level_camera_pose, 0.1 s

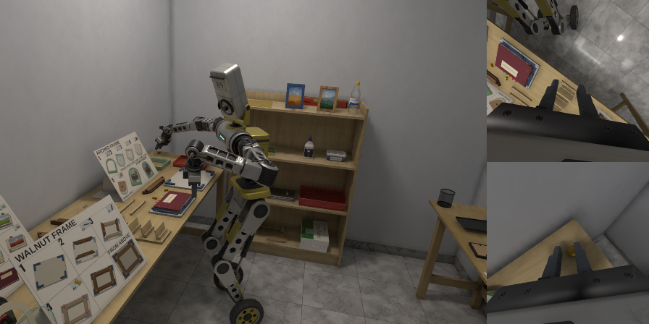R -585 798 2404, -50 79 36, 58 0 81, 24. L -170 609 1284, -4 97 26, 14 26 -96, 36. Base. Camera 846, 2 34 94, 100 -6 0
R354700851450579536558500581024 L458652571496597526514526404036 B500500500

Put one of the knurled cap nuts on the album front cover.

R354700851450579536558500581045
